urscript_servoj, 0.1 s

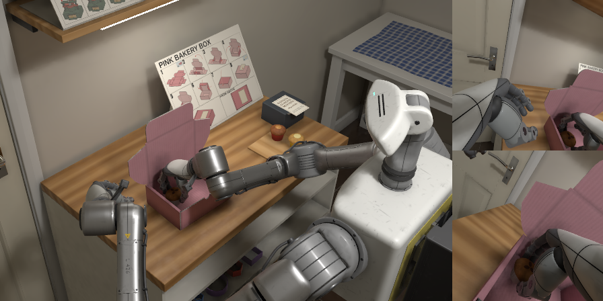R joints 54 13 -60 99 12 -94 73, 653 74 920, 12 0 -99, 99 3 12, 41, tips 14 20 134, 26 78 135, 7 78 136, -11 46 60. L joints 24 57 -12 119 68 -55 65, 644 260 1043, 6 -76 -64, -100 -9 1, 29, tips 15 -28 134, 26 -74 135, 7 -74 135, -10 -43 71. Torso joints 723. Base. Camera -237 875 2040, 51 -59 -62, -74 -67 3
servoj([0.9400, 0.2327, -1.0449, 1.7236, 0.2034, -1.6447, 1.2780]) # right
rq_move(154) # right
set_thumb([0.014, 0.020, 0.134]) # right
set_index([0.026, 0.078, 0.135]) # right
set_middle([0.007, 0.078, 0.136]) # right
set_ring([-0.011, 0.046, 0.060]) # right
servoj([0.4139, 1.0021, -0.2148, 2.0789, 1.1936, -0.9662, 1.1289]) # left
rq_move(183) # left
set_thumb([0.015, -0.028, 0.134]) # left
set_index([0.026, -0.074, 0.135]) # left
set_middle([0.007, -0.074, 0.135]) # left
set_ring([-0.010, -0.043, 0.071]) # left
set_torso([0.723])
set_base([0.000, 0.000, 0.0000])

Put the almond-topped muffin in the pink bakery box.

servoj([0.9179, 0.2306, -1.0613, 1.7047, 0.1796, -1.6137, 1.2858]) # right
rq_move(191) # right
set_thumb([0.012, 0.027, 0.133]) # right
set_index([0.026, 0.075, 0.135]) # right
set_middle([0.007, 0.075, 0.135]) # right
set_ring([-0.011, 0.046, 0.061]) # right
set_thumb([0.015, -0.029, 0.134]) # left
set_middle([0.007, -0.073, 0.135]) # left
set_ring([-0.011, -0.044, 0.071]) # left
